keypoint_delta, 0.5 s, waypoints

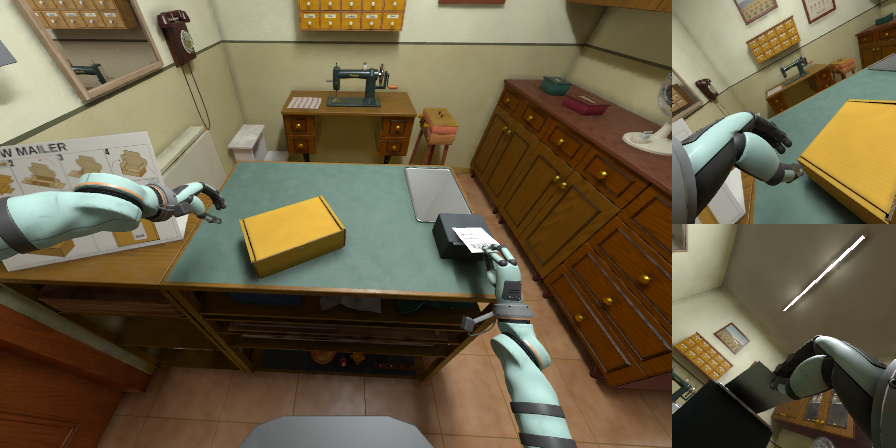R 344 432 341, 5 17 98, 1 -98 17, 0, tips 13 34 104, 19 42 105, 4 43 105. L -261 365 397, 33 92 21, 8 20 -98, 26, tips 13 -20 105, 18 -59 105, 4 -59 105. Base. Head 0 40. Camera 543, 0 71 70, 100 0 0

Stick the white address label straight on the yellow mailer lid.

R499448487501500501500500501t503514494i497488495m500495497 L501500501499502496499500505t500500500i500500500m500500500 B500500500 E501500
